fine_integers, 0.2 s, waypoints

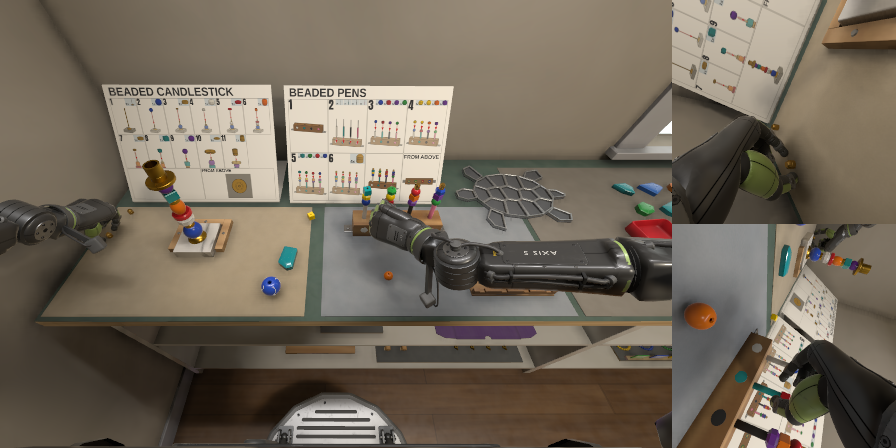R 514 -118 90, 89 -16 -42, 18 98 0, 12, tips 15 28 124, 15 65 126, 7 44 74, -10 40 66, -22 39 60. L 521 580 15, 11 39 -91, -97 25 -1, 13, tips 15 -27 125, 15 -67 125, 6 -44 74, -10 -40 66, -21 -39 59. Base. Head 0 50. Camera 99 1 558, 64 0 -77, 0 -100 0
51440,-11838,9044,1802,19945,-1133,1153,1478,2808,12410,1511,6523,12550,669,4398,7368,-962,4020,6586,-2163,3892,5998,52098,58045,1541,-17083,21985,3462,1323,1476,-2706,12470,1515,-6671,12501,644,-4386,7416,-963,-4004,6608,-2136,-3871,5917,0,0,0,14,8737

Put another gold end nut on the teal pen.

51446,-11772,9043,1803,19946,-1137,1257,1424,2780,12441,1502,6501,12548,665,4405,7385,-965,3982,6511,-2149,3892,6008,51749,57934,1557,-17081,22160,3389,1303,1514,-2700,12395,1500,-6696,12500,635,-4392,7357,-964,-4005,6616,-2104,-3884,5853,9,3,0,23,8737
